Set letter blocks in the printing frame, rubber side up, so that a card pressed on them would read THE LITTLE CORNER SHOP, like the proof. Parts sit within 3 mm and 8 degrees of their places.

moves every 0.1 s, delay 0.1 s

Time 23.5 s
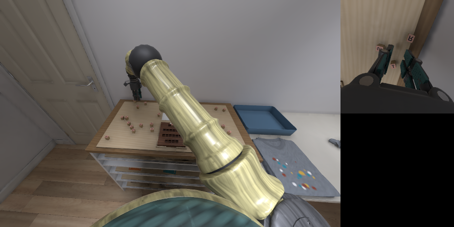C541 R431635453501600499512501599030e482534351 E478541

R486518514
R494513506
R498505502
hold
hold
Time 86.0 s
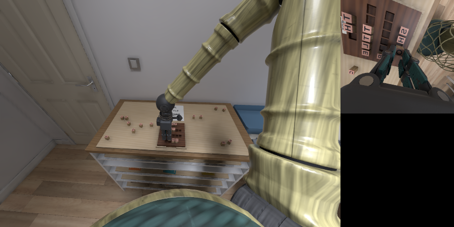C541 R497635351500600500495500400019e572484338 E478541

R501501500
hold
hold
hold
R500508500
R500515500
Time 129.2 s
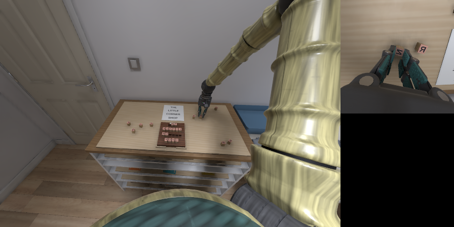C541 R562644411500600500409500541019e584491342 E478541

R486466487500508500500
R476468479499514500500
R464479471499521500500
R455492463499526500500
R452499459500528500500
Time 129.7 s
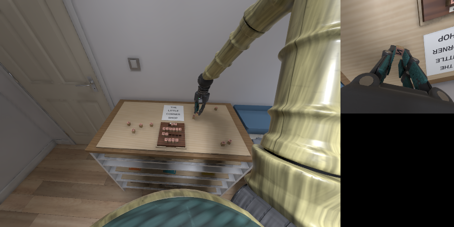C541 R550630401500600500422500563019e575479332 E478541

R453500459500528500500e445483483
R453500459499529500500e447486482
R452500458499529500500e447488479
R452500459499529500500e447489476
R453499460500528501500
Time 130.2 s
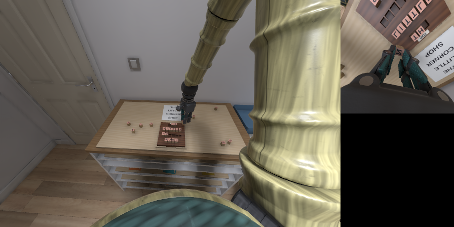C541 R525630379501600500465500594019e544469321 E478541

R458501464500525501500
R465505470499521501500
R475510479499515501500
R485513487499509501500
R493509494500505501500
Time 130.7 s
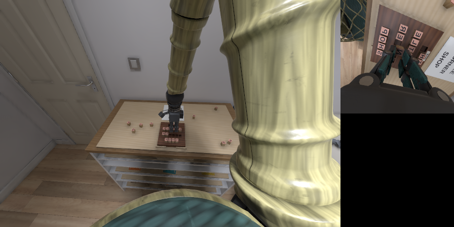C541 R507633363500600500503500600019e521467311 E478541

R498503498
R499500499500500500500
hold
R500501501
R500508500
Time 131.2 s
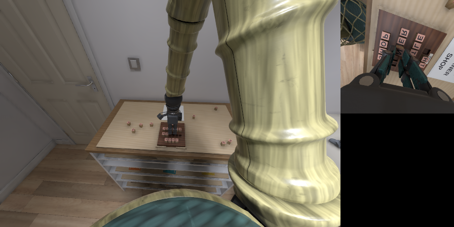C541 R506634362500600500506500600019e519469312 E478541

R500516499
R500516499
R500511500
R500504500
R500501499
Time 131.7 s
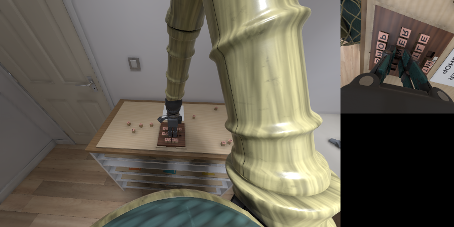C541 R506641362500600500506500600019e518472317 E478541

hold
hold
R500504500
R500507500500500500511
hold
hold
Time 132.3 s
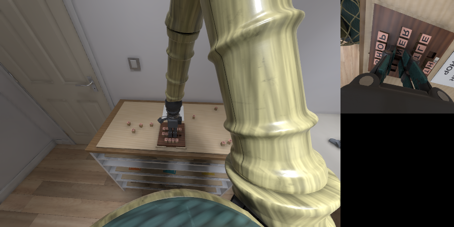C541 R506642362500600500506500600019e517473319 E478541

hold
R500497499
R500487501500498500500
R502476503500495500500
R507476508500486500500e519487489
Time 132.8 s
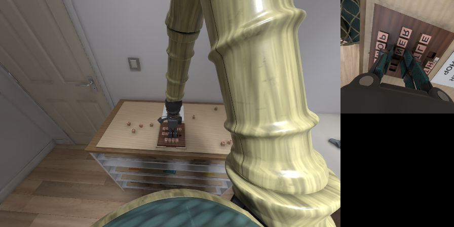C541 R506640362500600500505500600030e518472317 E478541

R512485514500476500500e529493503
R517495523500464500500e538500516
R521499528500455500500e546505523
R523500528500451500500
R523500528500451500500
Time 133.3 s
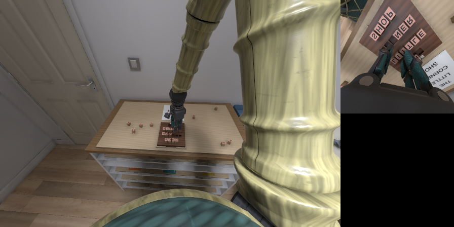C541 R513634371500600500454500589030e535469320 E478541

R523500528500451500500
R522500529500451500500
R523500529501451500500e560519519
R523500529501451500500e562522517
R523500529500451501500e560525515
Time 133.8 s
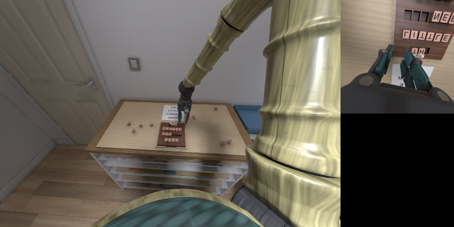C541 R526633387500600500401500517030e565477332 E478541

R522500528500451500500e558528514
R522501528501451500500
R522501528501451500500
R520503525500457500500
R516506521500464500500
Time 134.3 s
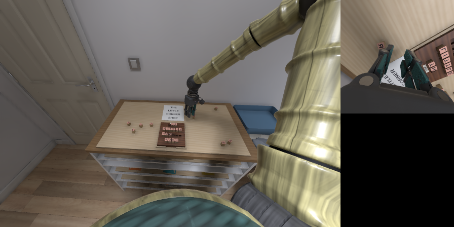C541 R538634402500600500427500432030e596493339 E478541

R511513514500474500500e522525509
R506517508501484500500
R503513503501493500500
hold
R499499499500500500500
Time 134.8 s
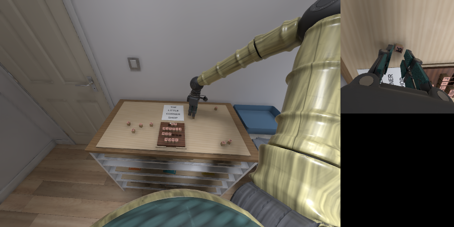C541 R544640409500600500461500408030e606504343 E478541

hold
hold
R499507500
R499513500
R500512500
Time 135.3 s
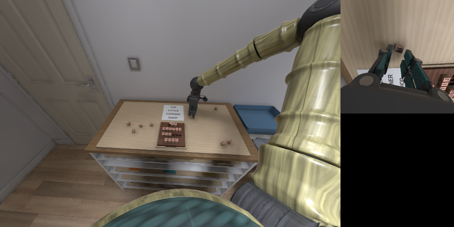C541 R544641410500600500461500408030e606504344 E478541

R500506500500500500470
R500502499
hold
hold
R499498500
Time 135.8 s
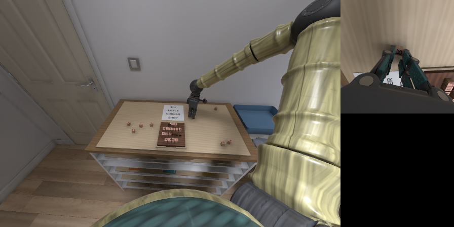C541 R544644410500600500461500408019e605506346 E478541

R499486499500502500500
R497473497500505500500e505486487
R493466491500514500500e499477482
R490468485500524500500e489471481
R485479478500536499500e473467484
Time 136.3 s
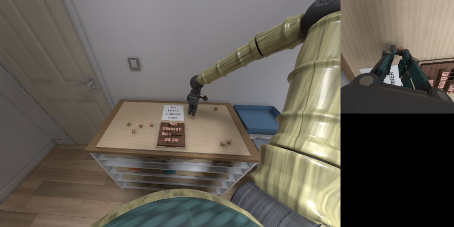C541 R542635408500600500452500412019e605500341 E478541

R480492473499544499500
R479499471499548499500
R480500471500549500500
R480499470500550500500e446471485
R480499470500549500500e446475484
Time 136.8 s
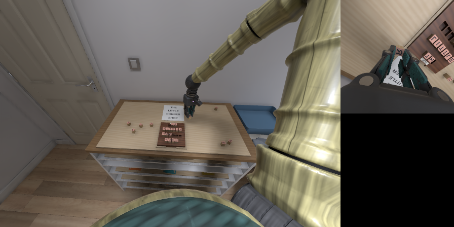C541 R533630394500600500404500473019e583482333 E478541

R480499471499550500500e443478483
R479499471499550500500e443481481
R479499471500549499500e446484480
R480499470500549499500e448486479
R480499471499549500500e450489478
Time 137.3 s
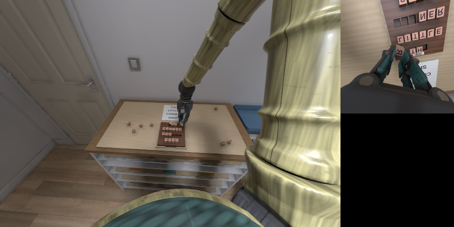C541 R523630378500600500420500560019e552470323 E478541

R481500472499548501500e453492477
R483502474500543500500e458495480
R485504478500536500500
R489509485500526500500
R494513490499516500500
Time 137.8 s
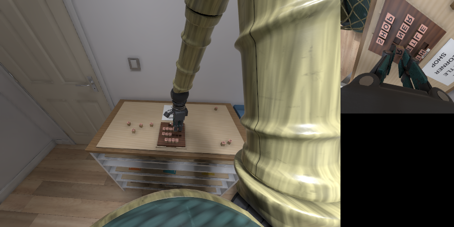C541 R513631364500600501490499600019e528466312 E478541

R497509496500508501500
R499503499
R500499499500500500500
hold
hold
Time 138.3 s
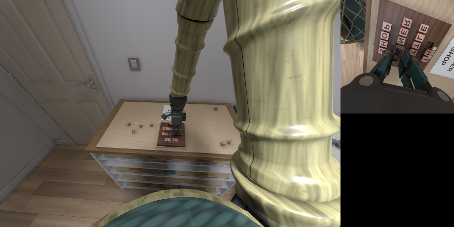C541 R511635362500600500506500600019e523468313 E478541

R500509500
R501517500
R501517501
R500511500
hold
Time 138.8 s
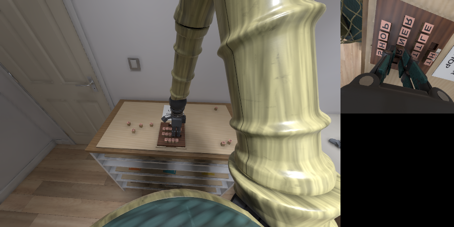C541 R512640362500600500506500600019e522471318 E478541

R500501499
hold
hold
hold
hold
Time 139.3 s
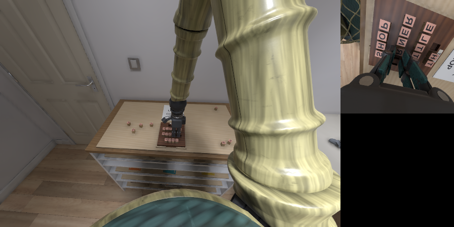C541 R512641362500600500506500600019e522472319 E478541

hold
R500499499
hold
hold
hold
R500503500
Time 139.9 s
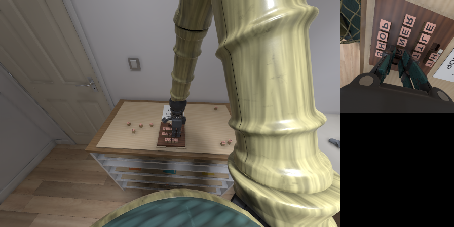C541 R512641362500600500506500600019e522472319 E478541

R500506500500500500511
R500505500
hold
hold
R500497500
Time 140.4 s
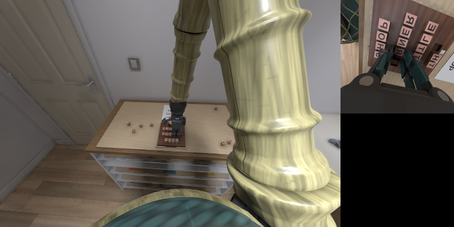C541 R512643362500600500506500600030e522473320 E478541

R501486501500499500500
R505476504500498500500
R514477510500496500500
R524486519500494500500
R535495532499490500500e536502515
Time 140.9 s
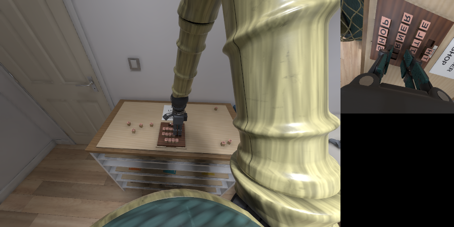C541 R515635364500600501502499600030e525469315 E478541

R544499539499487500500
R548500540500486500500
R548500540501486500500
R547501540501486499500
R548501541501486499500e544513519
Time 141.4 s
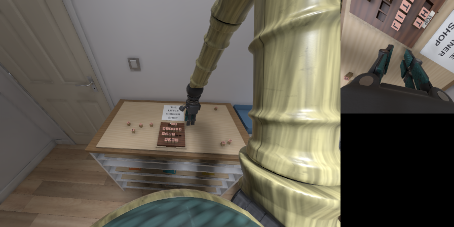C541 R537633383499600500480500598030e548472325 E478541

R548500541500486500500
R549500541500486500500
R548501540501486499500
R547500540501487499500
R547500541501486500500e543522512
